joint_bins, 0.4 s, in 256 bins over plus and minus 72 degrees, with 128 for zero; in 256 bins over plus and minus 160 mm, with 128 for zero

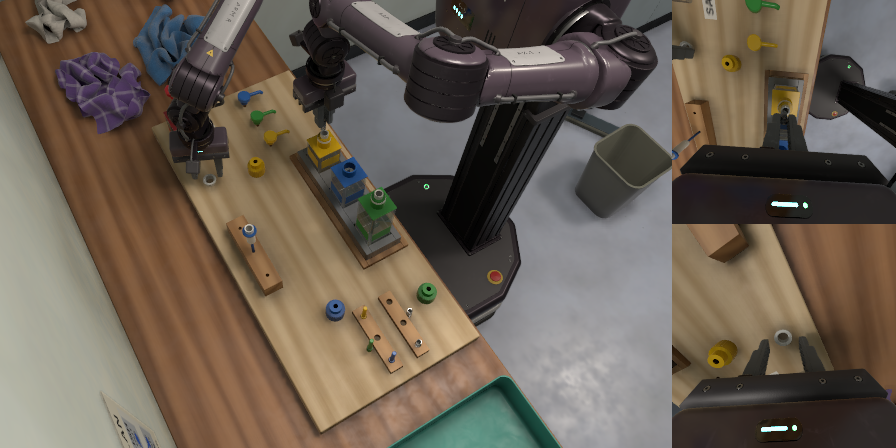R joints 89 15 -124 52 -61 19 65, 615 -182 69, 1 0 -100, 93 -38 0, 42. L joints 107 -5 -108 95 -69 15 101, 379 -97 199, 1 0 -100, -100 -1 -1, 10. Torso joints 794. Base. Camera 770 558 1168, -26 -40 -88, -86 50 3

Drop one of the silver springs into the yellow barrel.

128 128 128 128 128 128 128 97 128 128 128 129 128 128 128 18 128 128 128 128
